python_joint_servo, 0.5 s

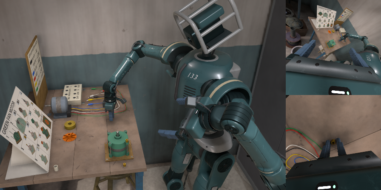R joints 67 74 -100 103 -105 61 -121, 372 -395 16, 0 0 -100, 44 90 0, 21. L joints 14 75 37 107 -47 90 -2, 346 343 505, 39 -81 -43, -72 -56 40, 110. Torso joints 495. Base. Camera 653 940 973, -29 -81 -51, -94 34 0
right.servo_j([1.172, 1.287, -1.746, 1.790, -1.825, 1.060, -2.108])
right.gripper.move(0.021)
left.servo_j([0.238, 1.305, 0.648, 1.866, -0.822, 1.574, -0.036])
left.gripper.move(0.110)
torso.move(0.495)
base.move(0.000, 0.000, 0.000)

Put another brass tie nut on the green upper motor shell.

right.servo_j([1.169, 1.285, -1.746, 1.787, -1.826, 1.057, -2.107])
right.gripper.move(0.000)
